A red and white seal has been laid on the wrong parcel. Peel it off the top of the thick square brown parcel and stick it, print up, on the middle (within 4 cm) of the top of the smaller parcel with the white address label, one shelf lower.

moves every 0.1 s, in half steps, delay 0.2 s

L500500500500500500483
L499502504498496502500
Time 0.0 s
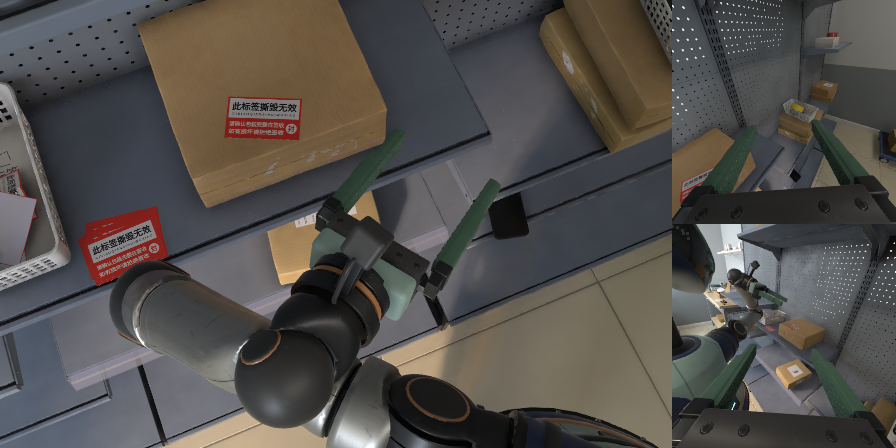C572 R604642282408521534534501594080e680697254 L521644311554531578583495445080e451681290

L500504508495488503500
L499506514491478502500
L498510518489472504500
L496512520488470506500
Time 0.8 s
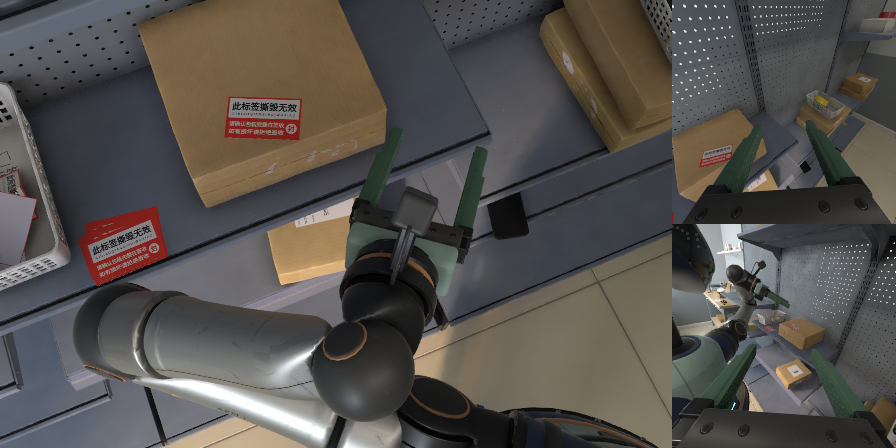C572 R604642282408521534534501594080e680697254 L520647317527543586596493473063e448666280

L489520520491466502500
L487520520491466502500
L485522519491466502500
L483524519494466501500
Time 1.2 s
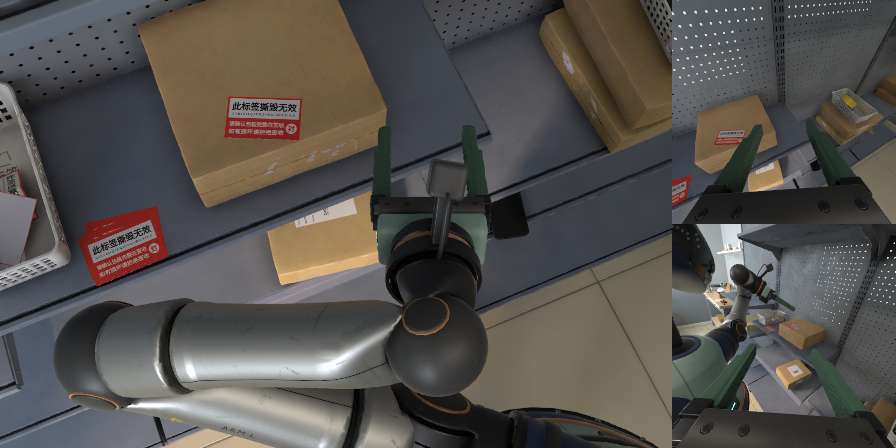C572 R604642283408521534534501594080e680697254 L518652322503550587600494500063e450652273

L481524520494466501500
L479526522494466501500
L477528521496466501500e533452489
L472530522496464501500e535452490
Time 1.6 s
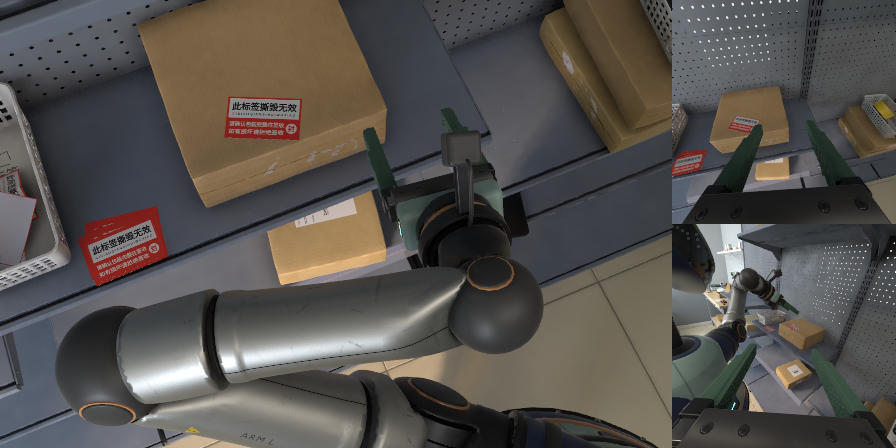C572 R604642282408521534534501594080e680697254 L515656326482554582597495524063e456640269

L468532522496464501500
L466534523498466502500
L464534525498466500500
L462534524498466500500
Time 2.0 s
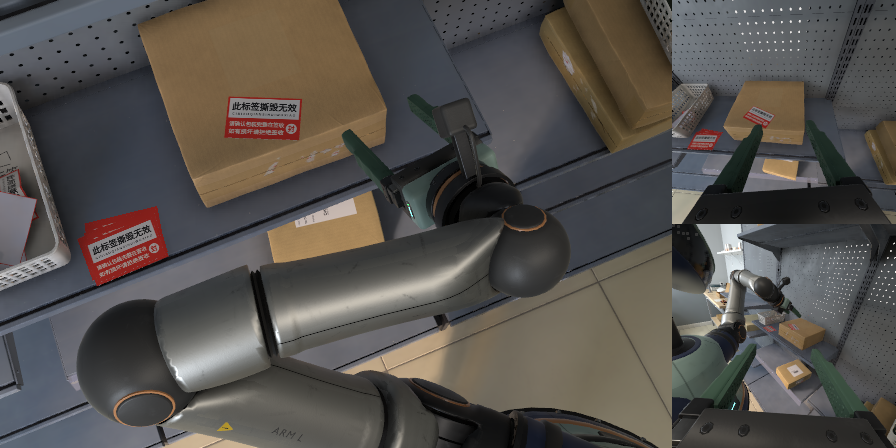C572 R604642282408521534535501594080e680697254 L508664332458556571585498552063e463630268

L459534526498466500500
L455534527498464500500
L451538526498464500500
L449538525498466500500
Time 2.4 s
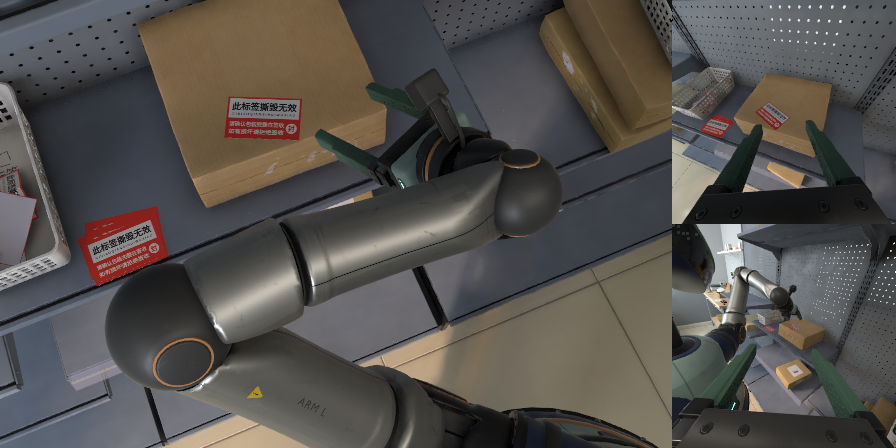C572 R604642282408521534535501594080e680697254 L499671337441558556568498573063e469626274

L447538527498466500500
L443538526498464500500
L439536525500464500500
L437536523500464500500
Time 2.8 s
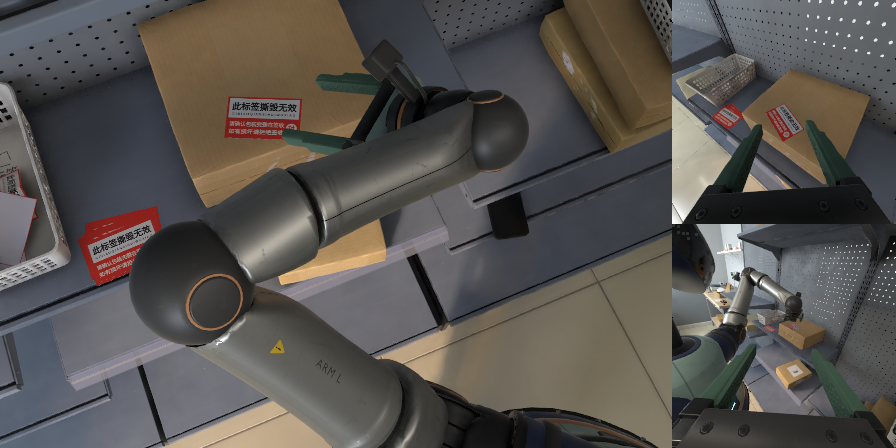C572 R604642282408521534535501594080e680697254 L487680343428559537546499589063e473626281

L438536521500466500500
L443532518500470500500
L452526514500474500500
L465518508500480500500
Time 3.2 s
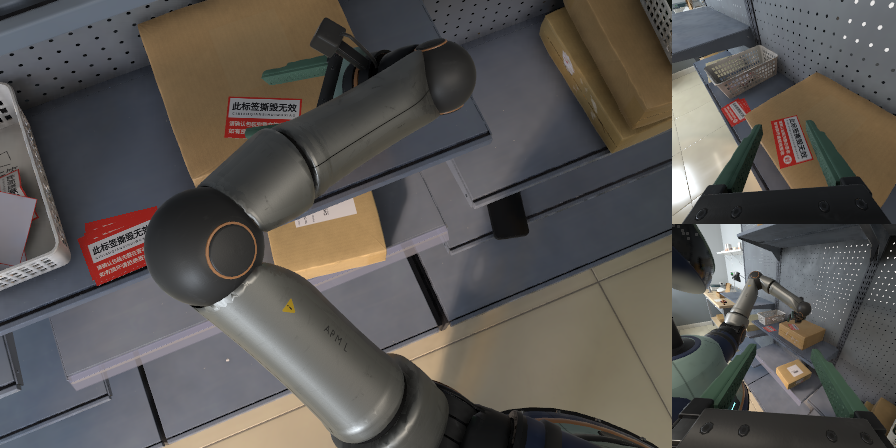C572 R604642283408521534535501594080e680697254 L475686348421559519523500597063e474629289

L476512507500486502500
L485506503500492502500
hold
L500500500
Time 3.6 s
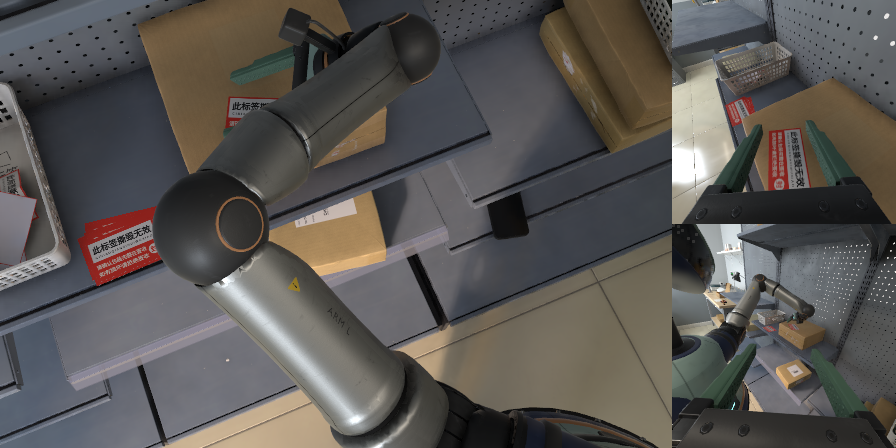C572 R604642282408521534535501594080e680697254 L466691350419559505507500600063e474632294

hold
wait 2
L498502500
L496512499500498498500
L494520499499498496500
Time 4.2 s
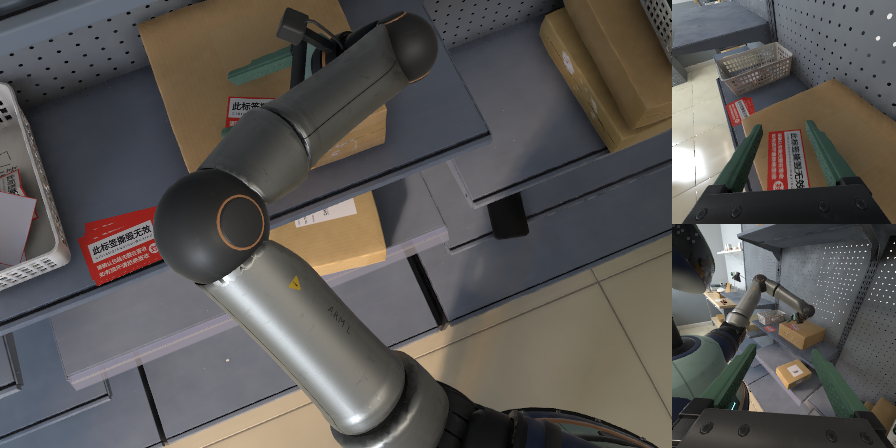C572 R604642282408521534534501594080e680697254 L466691350419558504505500600063e474632294

L494522501
L496520499
L498518500
L498514500
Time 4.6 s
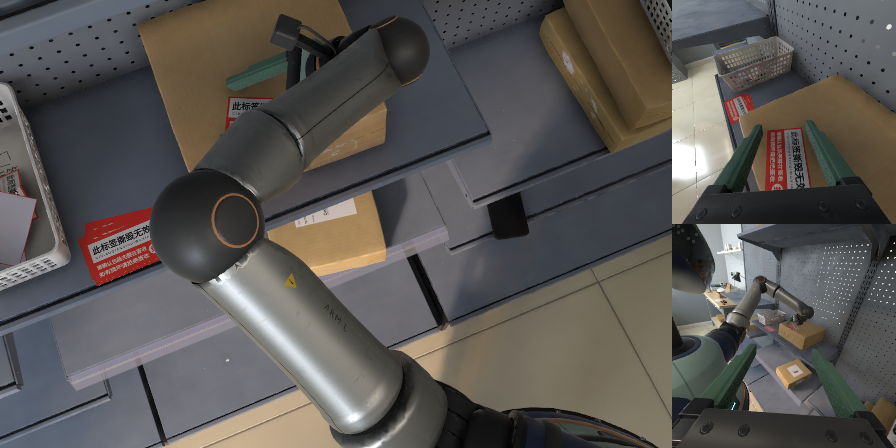C572 R604642282408521534534501594080e680697254 L465695350420560503505500600063e473634294

L500516500
L500516500
L498516500
hold
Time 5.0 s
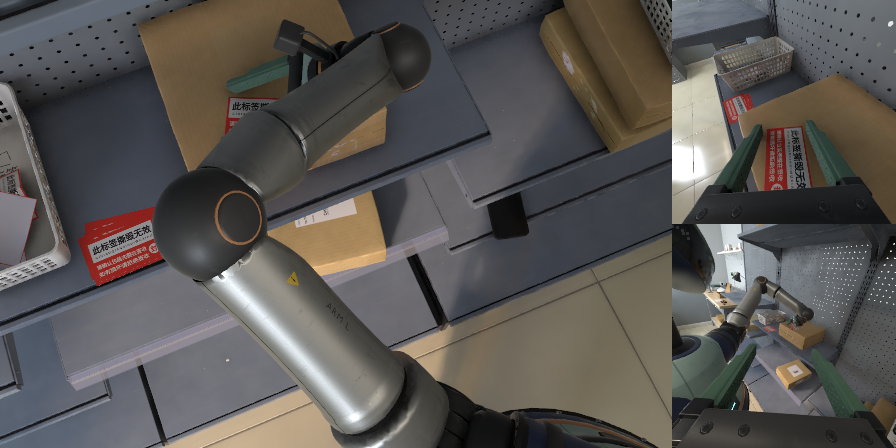C572 R604642282408521534534501594080e680697254 L465696350419559504505500600063e473634295

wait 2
L498518500
L498522500499500496497
L498524500
L498526500499500494497
L498528502
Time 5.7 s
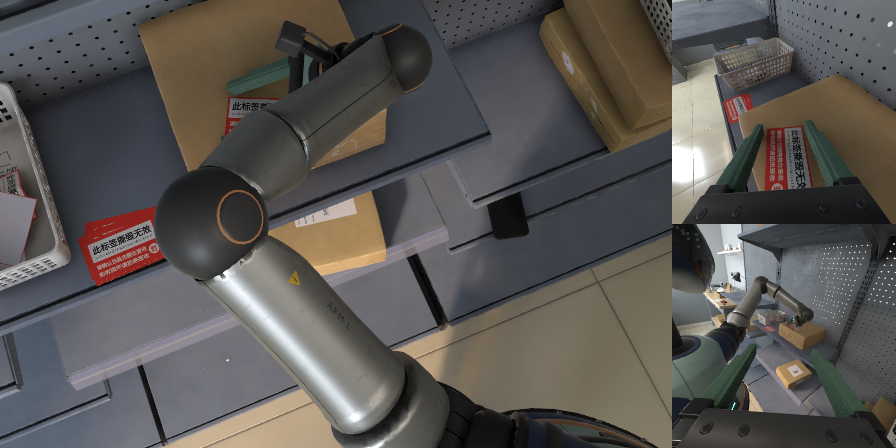C572 R604642282408521534534501594080e680697254 L465696350419558504505499600060e473634295

L496528501497500493497
hold
L496528499497500493497
hold
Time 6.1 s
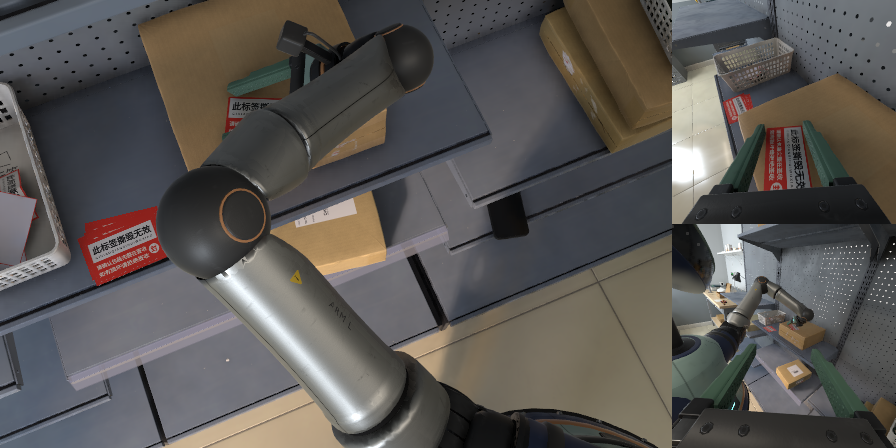C572 R604642282408521534534501594080e680697254 L465696350418558504505499600055e474634296

L496530499497500493490
L496530499497500493490
L496530499498500491490
hold
hold
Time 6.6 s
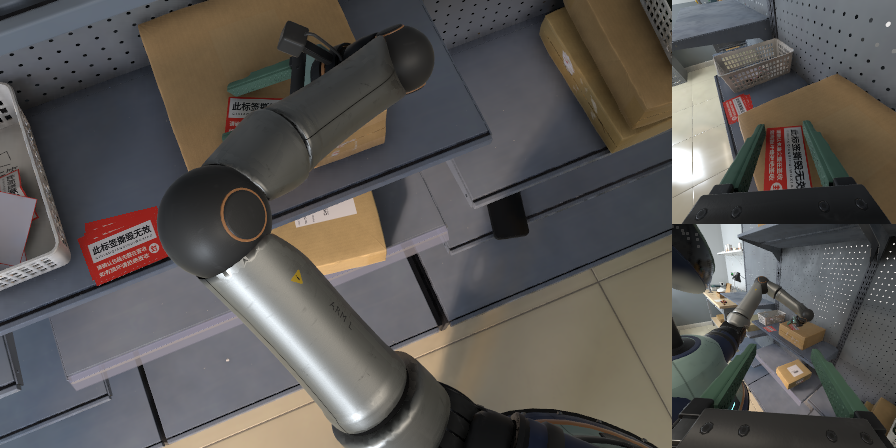C572 R604642282408521534534501594080e680697254 L465696350418557504505499600055e474634296

hold
hold
hold
hold
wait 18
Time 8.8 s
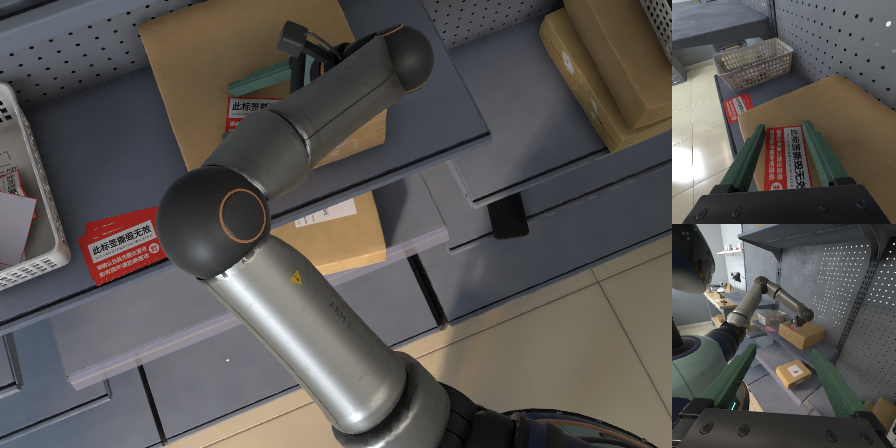C572 R604642282408521534534501594080e680697254 L465696350418558504505499600054e474634296

hold
hold
hold
hold
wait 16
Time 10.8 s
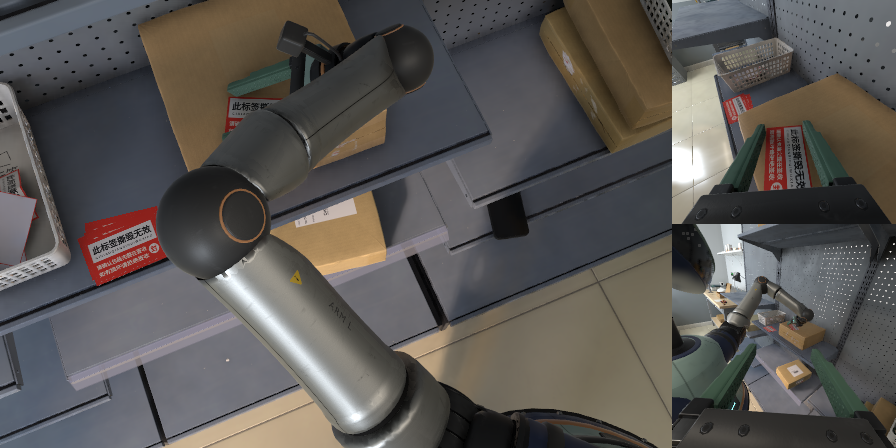C572 R604642282408521534534501594080e680697254 L465696350418558504505499600054e474634296

hold
hold
hold
hold
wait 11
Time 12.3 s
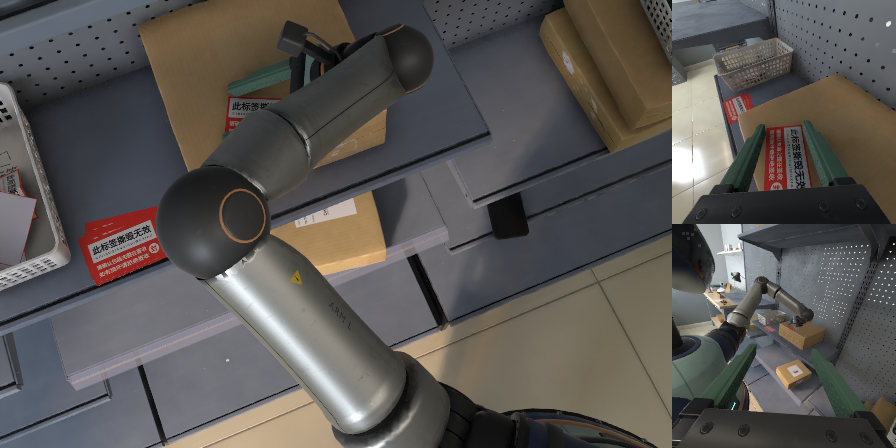C572 R604642282408521534534501594080e680697254 L465696350418558504505499600054e474634296

hold
hold
hold
hold
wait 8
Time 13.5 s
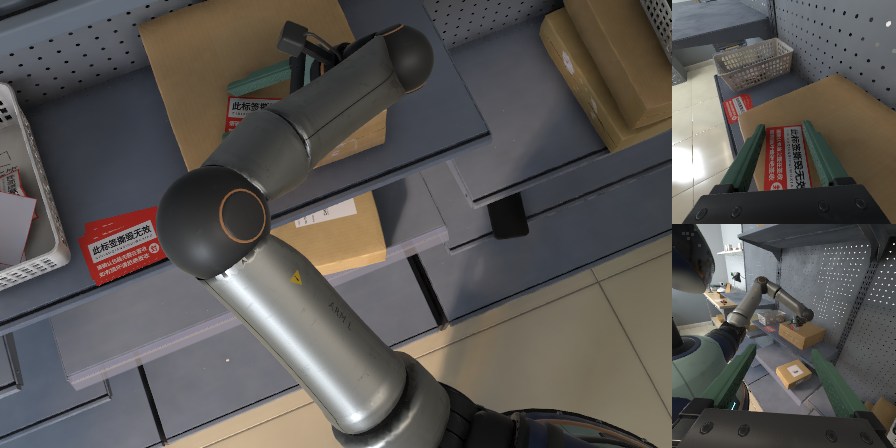C572 R604642282408521534534501594080e680697254 L465696350418558504505499600054e474634296

hold
hold
hold
hold
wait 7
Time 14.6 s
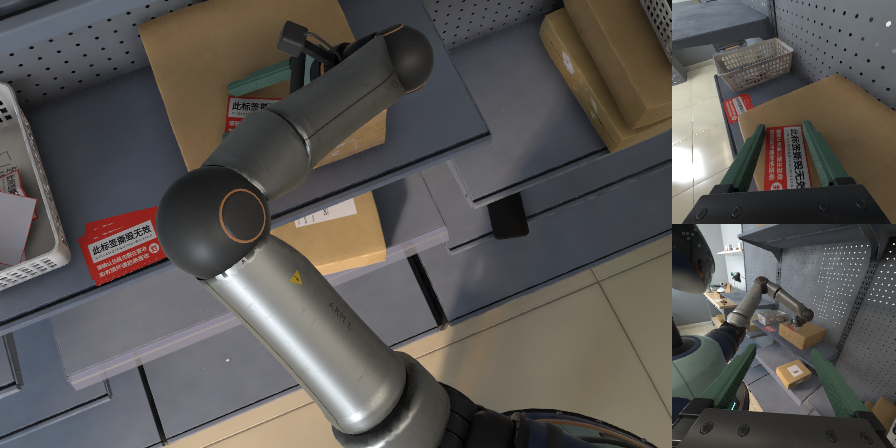C572 R604642282408521534534501594080e680697254 L465696350418558504505499600054e474634296

hold
hold
hold
hold
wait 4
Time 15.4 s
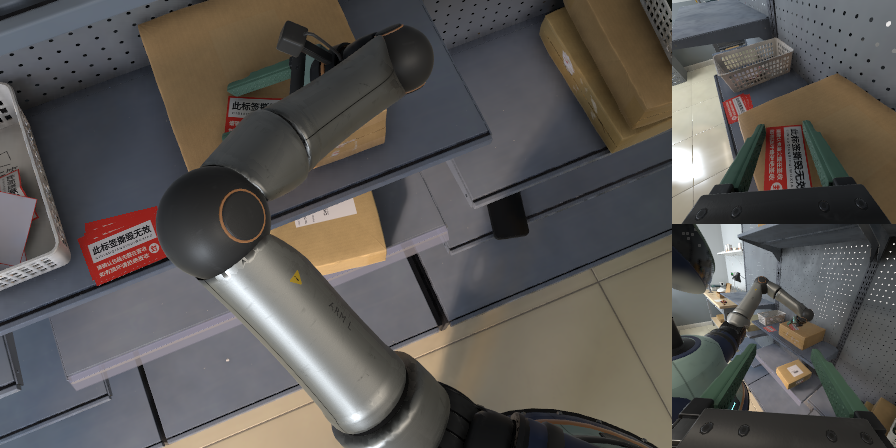C572 R604642282408521534534501594080e680697254 L465696350418558504505499600054e474634296

hold
hold
hold
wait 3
L496528499497500493495
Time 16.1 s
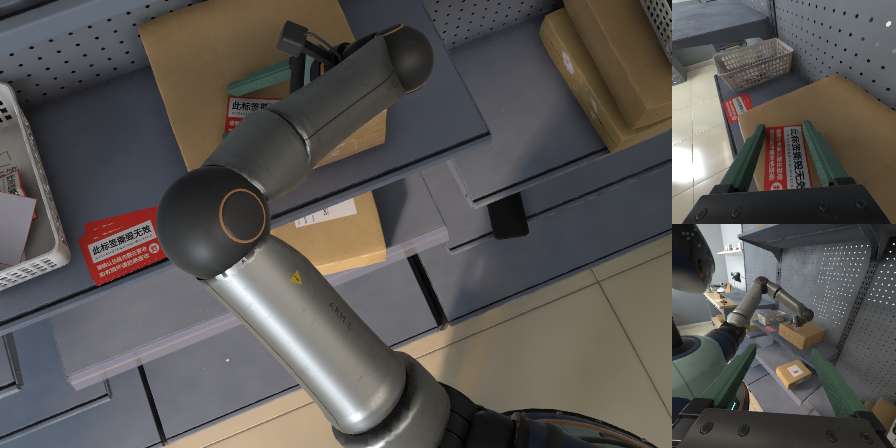C572 R604642282408521534534501594080e680697254 L465696350418558504505499600054e474634296

hold
hold
L496528499497500493504
hold
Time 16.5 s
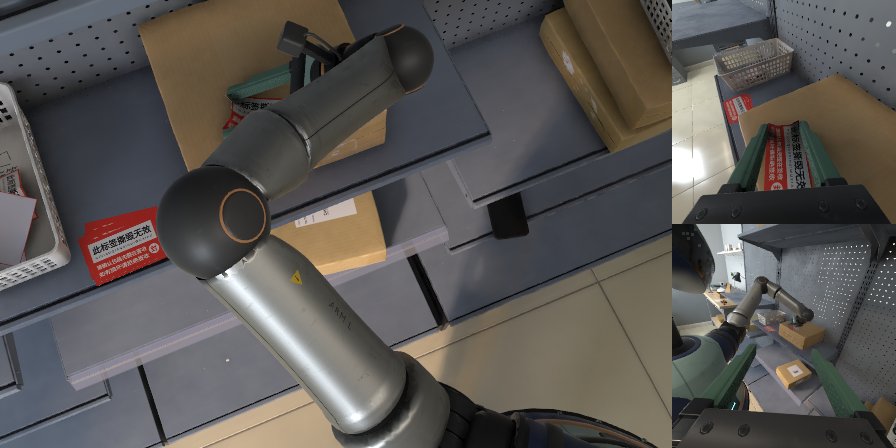C572 R604642282408521534534501594080e680697254 L465696350418558504505499600045e474634296

L496530499498498491500
hold
hold
hold
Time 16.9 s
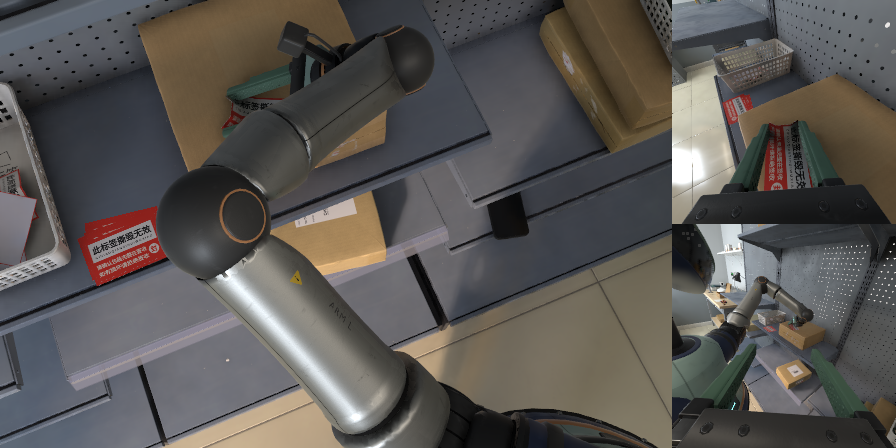C572 R604642282408521534534501594080e680697254 L465696350418557505505499600041e474634296

hold
L496532499497498493490
L496534501
L497536503
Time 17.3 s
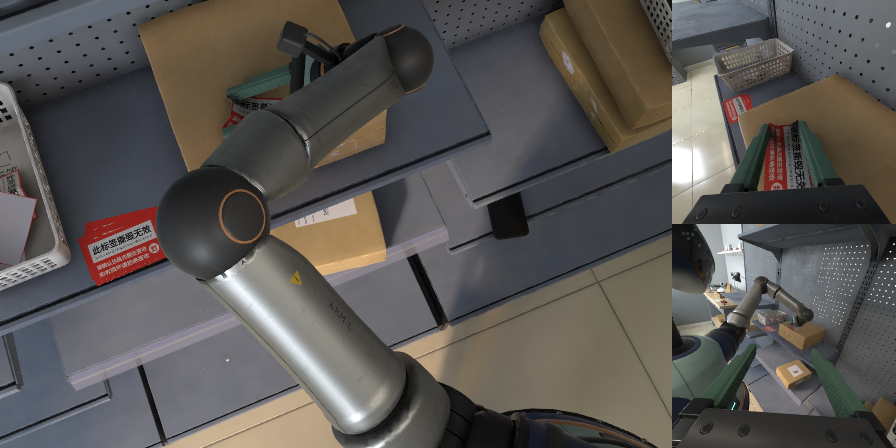C572 R604642282408521534534501594080e680697254 L465696350418558505505499600041e474634296

L497540505496500491490
L496540507496500491490
L492508506498500500490
hold
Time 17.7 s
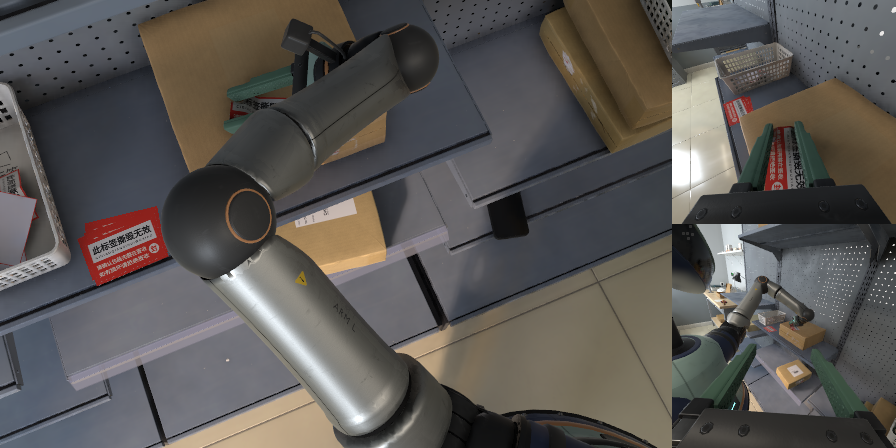C572 R605642281408520534534500594080e680697254 L465694350417556505505498600031e475634296

L490516506
hold
hold
L493522505499500496494
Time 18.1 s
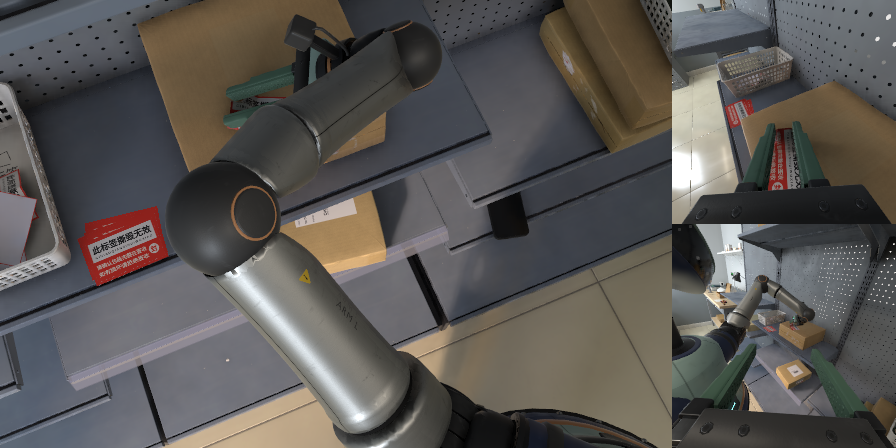C572 R604642282408521534534501594080e680697254 L465693351416554505505498600024e476633296

L492526506
L492534508
L491536510
L491536512
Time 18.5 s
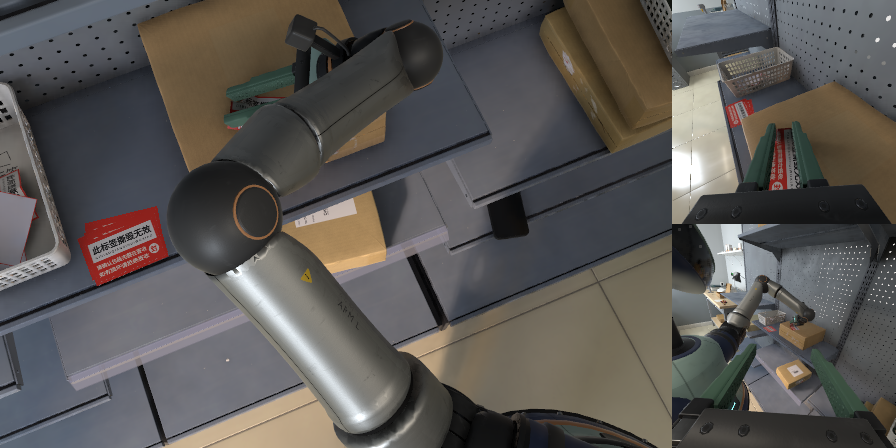C572 R604642282408520534534501594080e680697254 L466692351416554504504498600023e476633296

hold
L493538515
hold
hold
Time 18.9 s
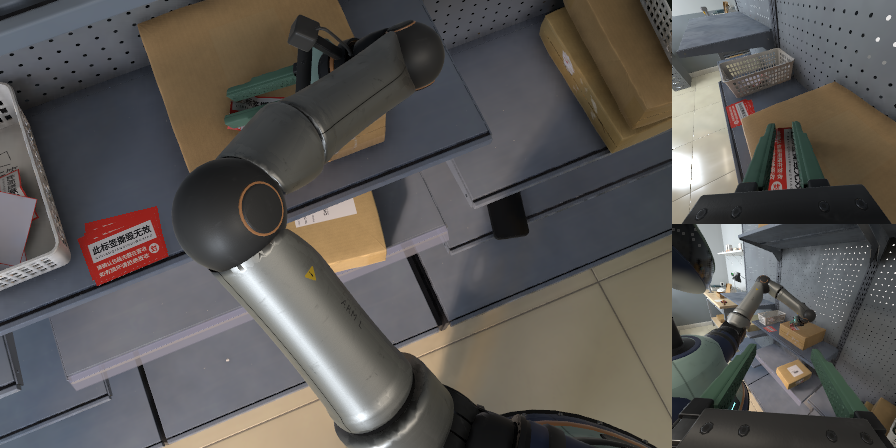C572 R605642281408520534534500594080e680697254 L466693351415553504503499600024e477633297

hold
L493538515
L492540517
L492540519
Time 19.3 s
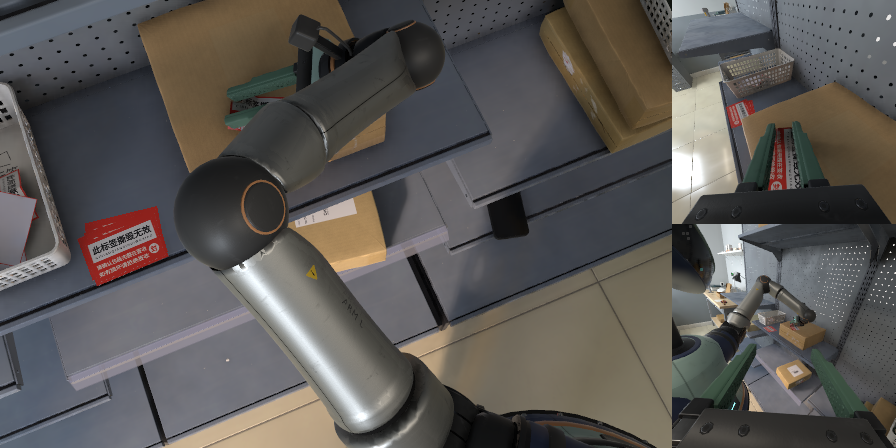C572 R605642281408520534534500594080e680697254 L466693351415552503503499600024e477633298

L491540521
L493540523
hold
hold
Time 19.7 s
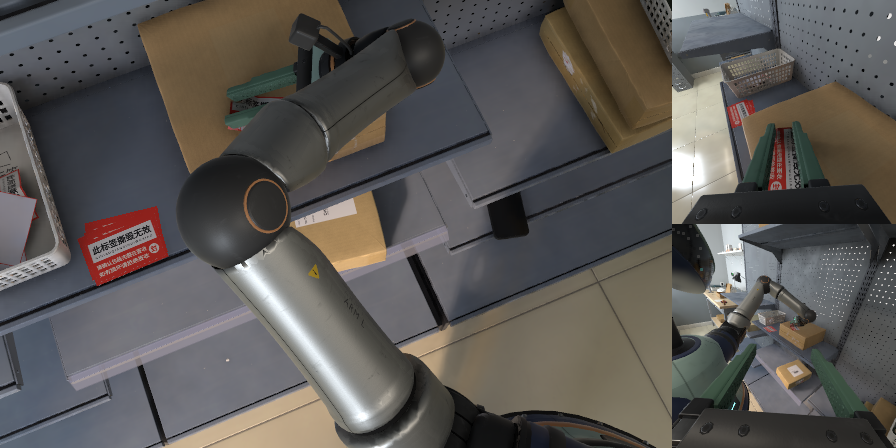C572 R605642281408520534534500594080e680697254 L466693351415552503503499600024e477633298

hold
L492540525
hold
L494540527
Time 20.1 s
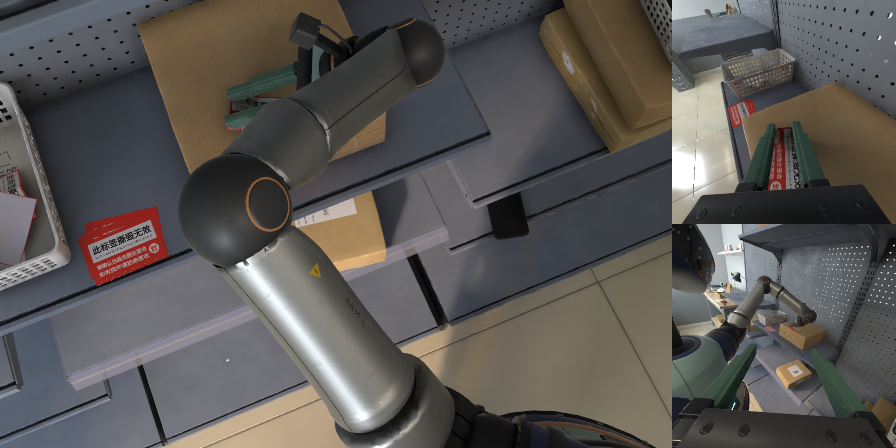C572 R605642281408520534534500594080e680697254 L466693351415552502502500600024e478633299

L493540529
L493540531
hold
L491540531
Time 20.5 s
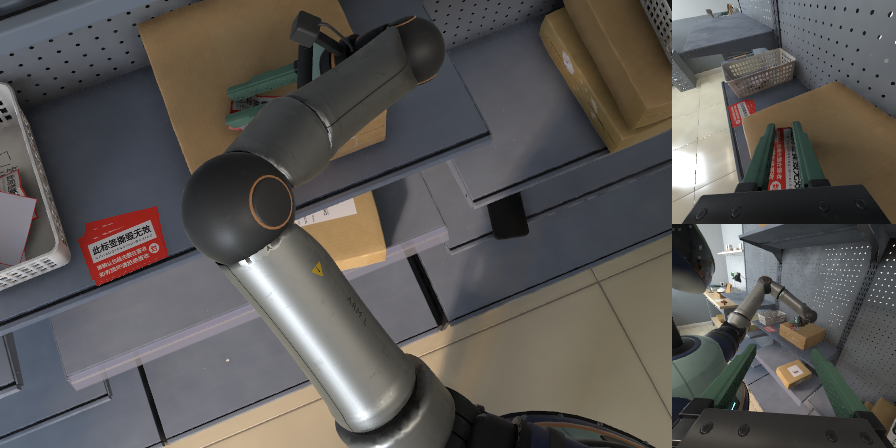C572 R605642281408520534534500594080e680697254 L466693351415552501501501600025e478633299

hold
hold
L489534528
L488524526
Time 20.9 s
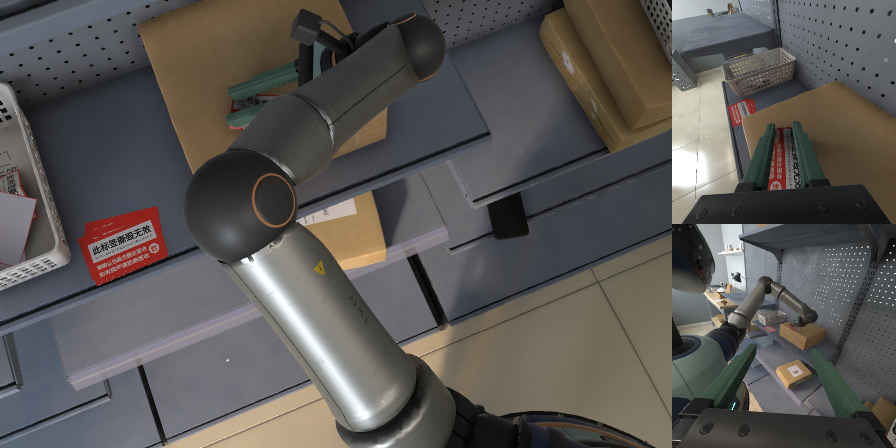C572 R605642281408520534534500594080e680697254 L466693351415553500501501600025e479633300

L489518522
L487512520
L488510518
L490510518
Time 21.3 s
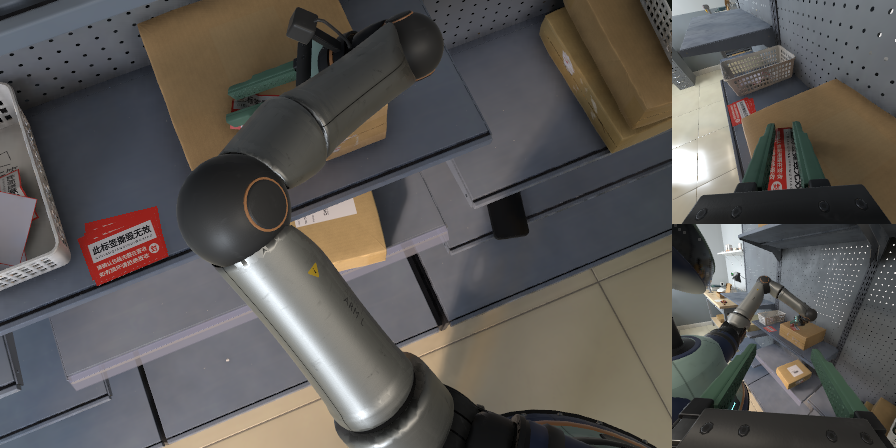C572 R604642281408520534534500594080e680697254 L466693351416555501502501600024e478633298

L490510518
L490508516
L492508517504504499496
hold
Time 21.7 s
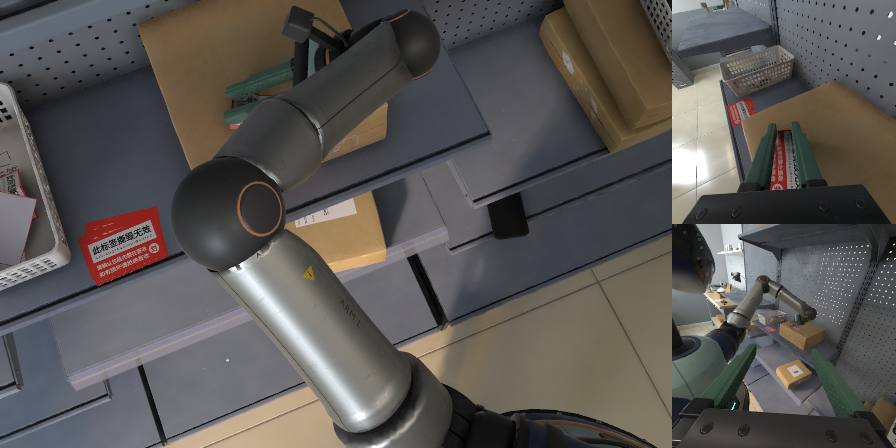C572 R604642282408521534534501594080e680697254 L465692352417556503503500600019e477633297

L503496497500500500503
hold
L500502500
hold
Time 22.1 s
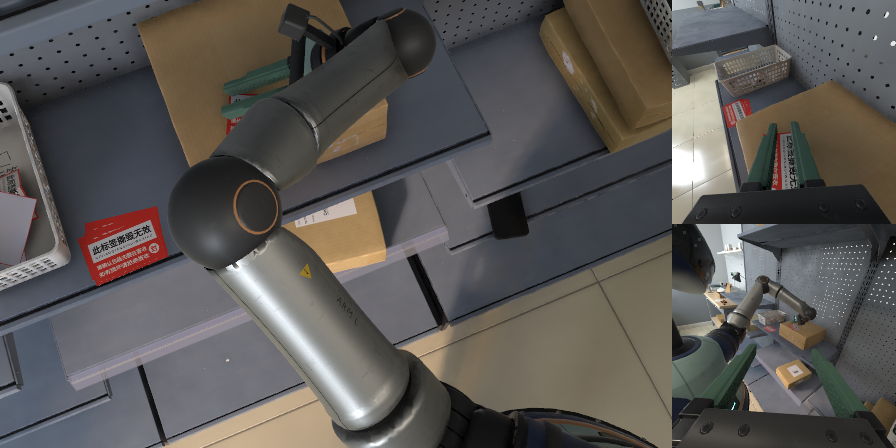C572 R604642282408521534534501594080e680697254 L465693353417556503504500600020e476633297

hold
L500500500500500500497
L500500500
R500500500 L500498500500500500497
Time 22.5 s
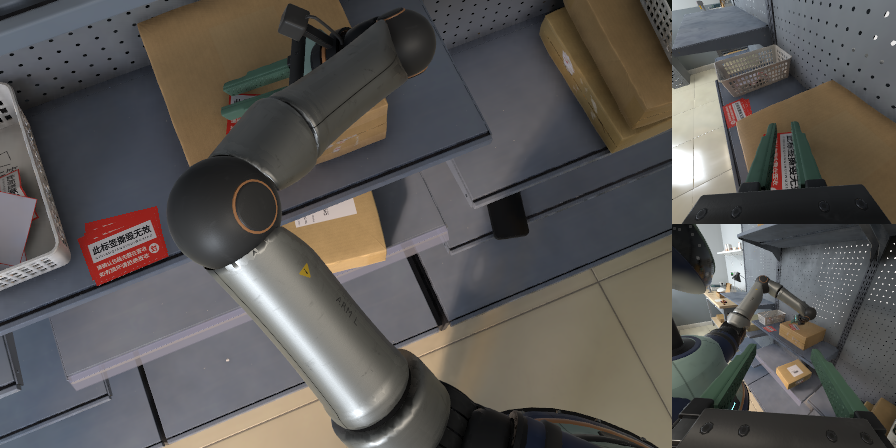C572 R604642282408521534534501594080e680697254 L465693353417556503504500600020e476633297

L500496500
L500494500500500500497
L500496500
L500498500500500500497
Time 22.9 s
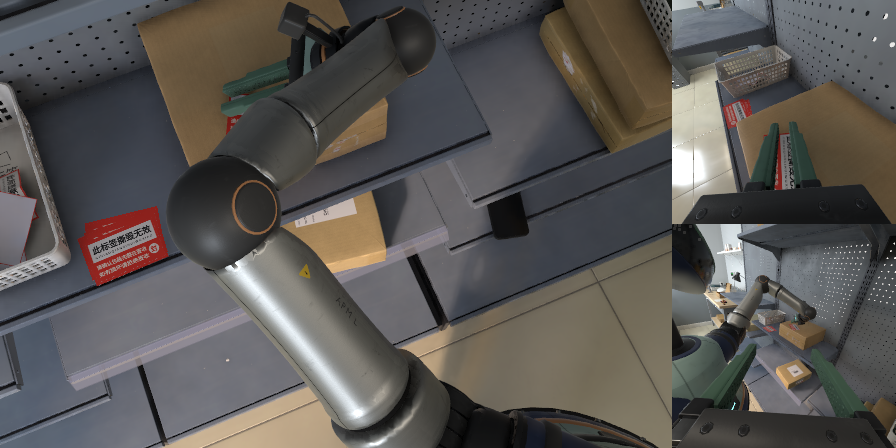C572 R604642282408521534534501594080e680697254 L465692353417556503504500600011e476633297

hold
L500500500500500500497
hold
L500500500500500500540
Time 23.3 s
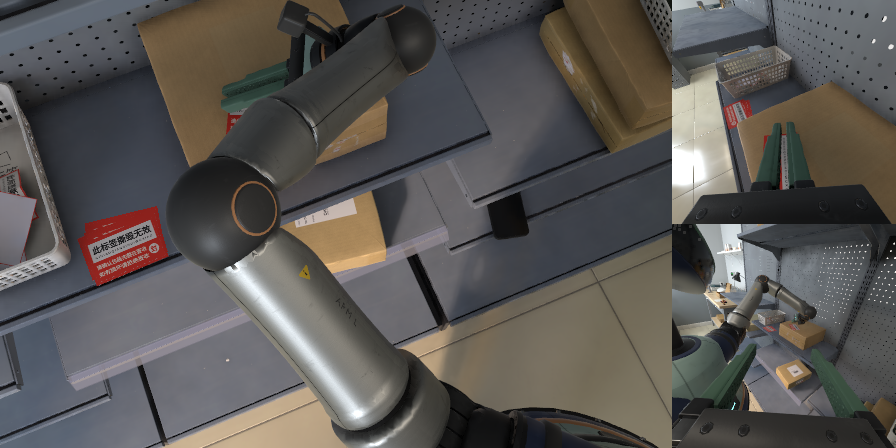C572 R604642282408521534534501594080e680697254 L465692353417556503504500600002e476632296

L500500500500500500540
L500500500500500500540
L500502500500500500540
L500502500500500500540
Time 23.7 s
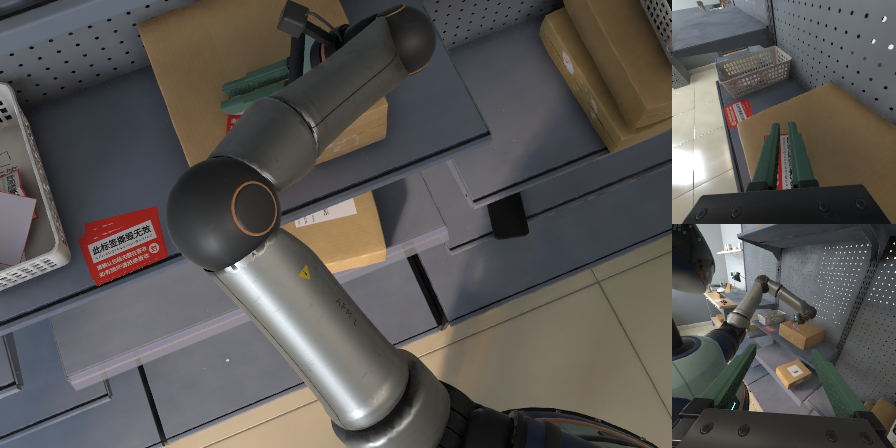C572 R604642282408521534534501594080e680697254 L465692353417556503504500600016e476632296

L500500500500500500534
hold
hold
hold
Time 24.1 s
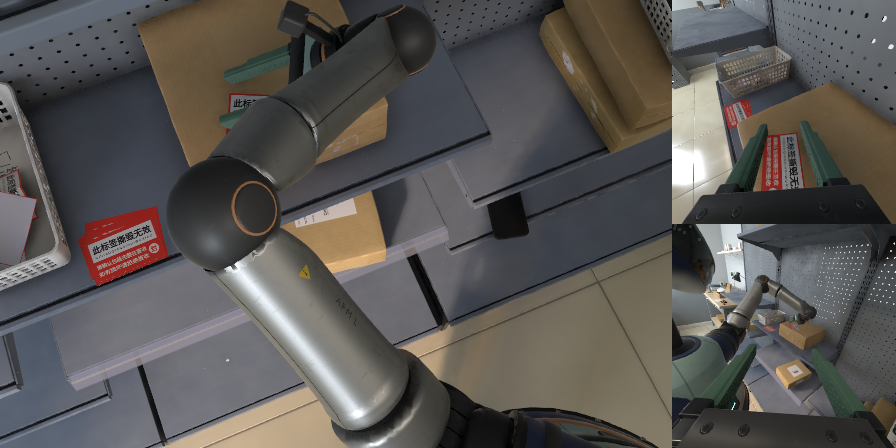C572 R604642282408521534534501594080e680697254 L465692353417556503504500600052e476632296

hold
hold
L500496500
L500492500
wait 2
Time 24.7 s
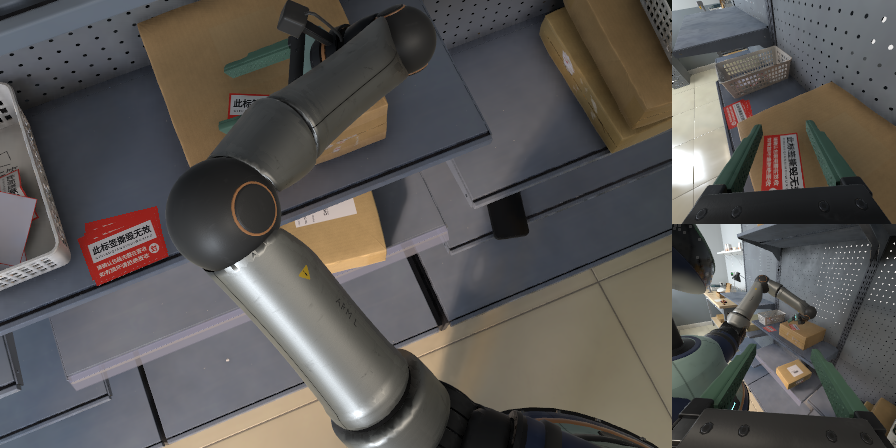C572 R604642283408521534534501594080e680697254 L465691353417556503504500600063e476632296

L500500500
hold
L500502498
L501512494499498496500
L500522492499498494500
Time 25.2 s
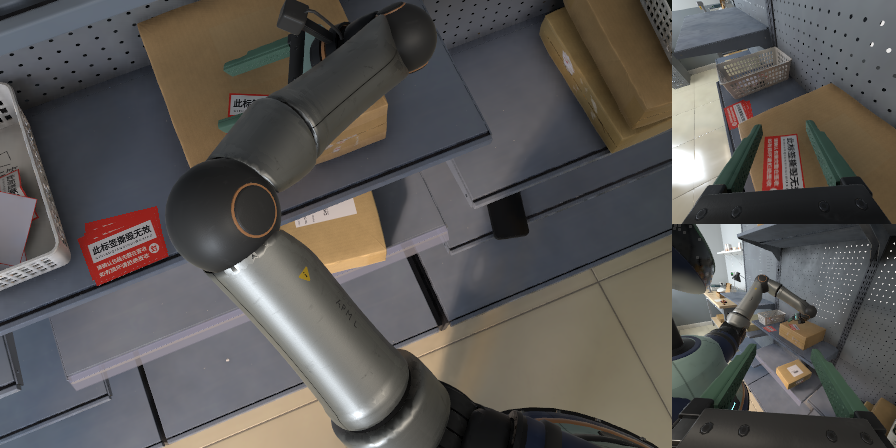C572 R604642282408521534534501594080e680697254 L465690353417556503504500600063e476632296

L500524492499498494500
L501522494499498494500
L503518497
L502514498
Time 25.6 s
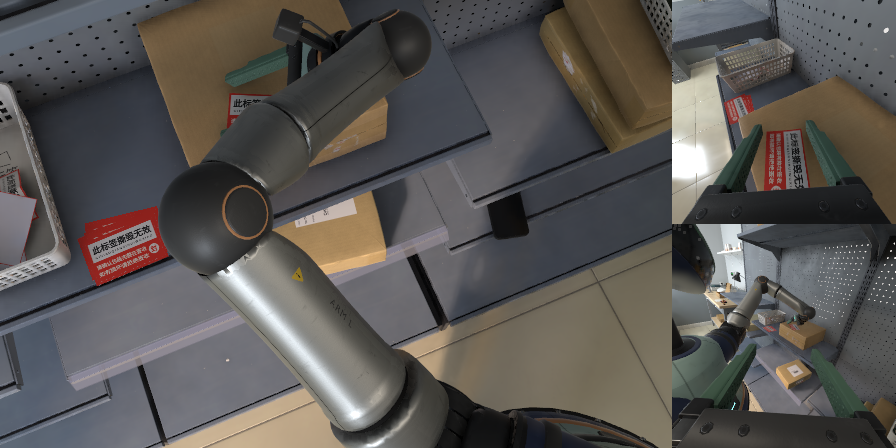C572 R604642282408521534534501594080e680697254 L465695351420559502502500600063e475633296

L500516498
L500516500
hold
hold
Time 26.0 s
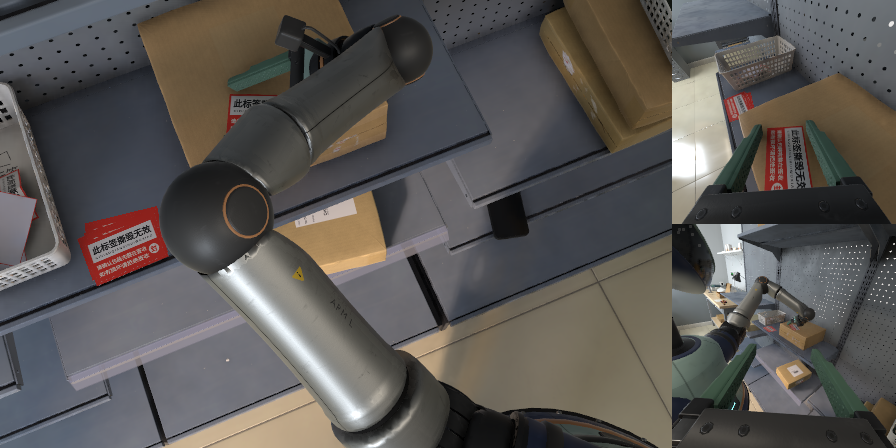C572 R604642282408521534534501594080e680697254 L465696351419559502502500600063e474634296

hold
L498518500
L498522500
L498524502499500496497
L496526501
L496526501497500495497
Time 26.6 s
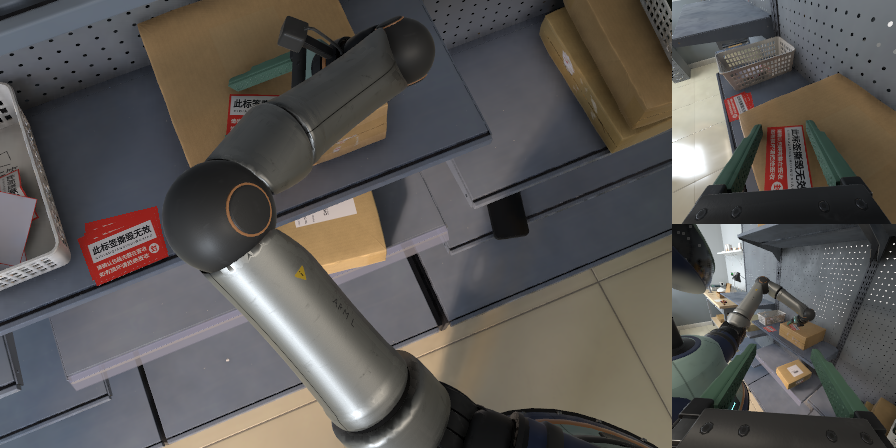C572 R604642282408521534534501594080e680697254 L466696351419558502502499600063e475634297

hold
L496528501497500493497
hold
L496528499497500493490
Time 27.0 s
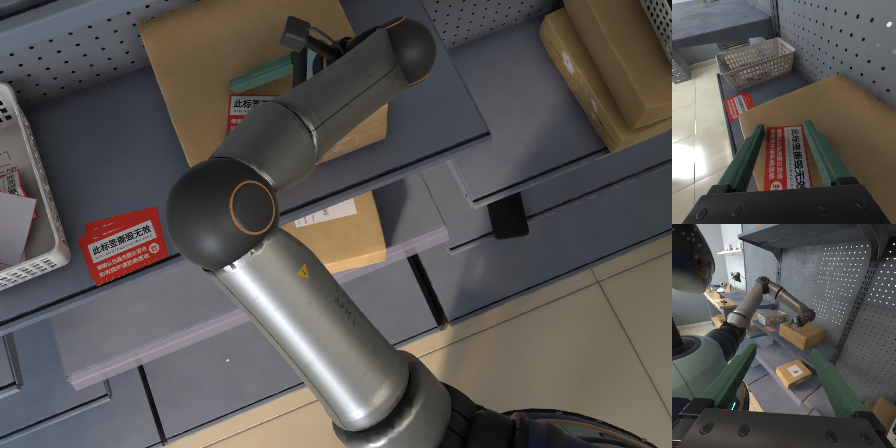C572 R604642282408521534534501594080e680697254 L466696351418558502502499600055e475634297

L496528499497500493490
L496528499497500493490
hold
hold
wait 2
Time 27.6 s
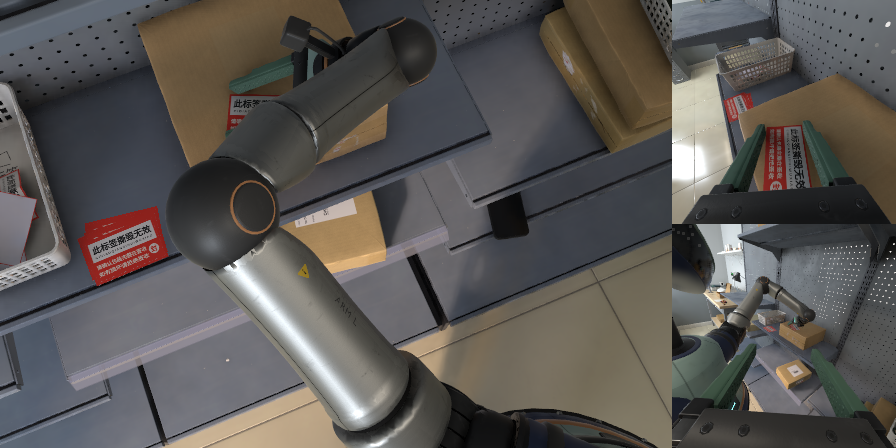C572 R604642282408521534534501594080e680697254 L466696351418558502502499600054e475634297

hold
hold
hold
hold
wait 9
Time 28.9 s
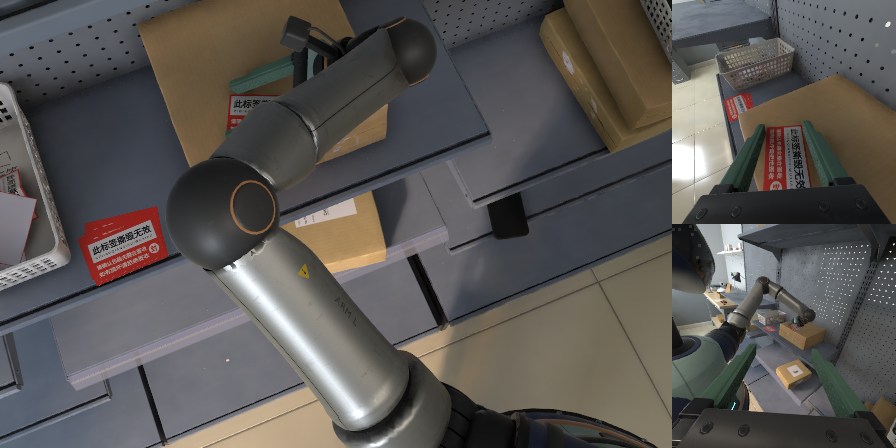C572 R604642282408521534534501594080e680697254 L466696351418558502502499600054e475634297

hold
hold
hold
hold
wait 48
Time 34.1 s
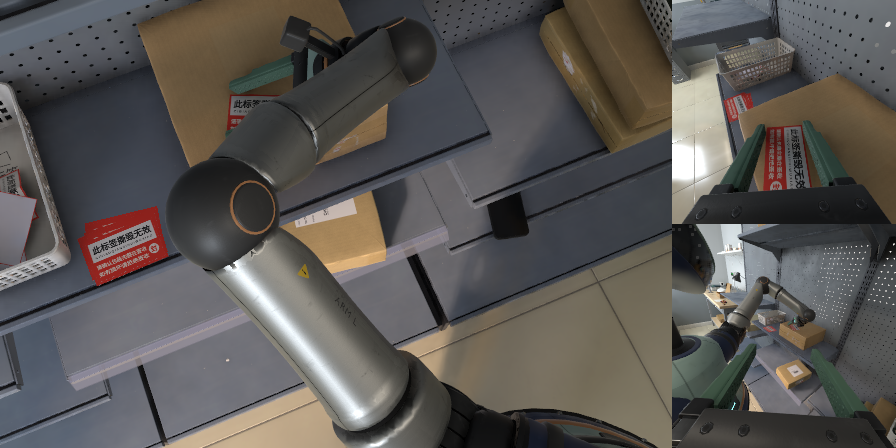C572 R604642282408521534534501594080e680697254 L466696351418558502502499600054e475634297

hold
hold
hold
hold
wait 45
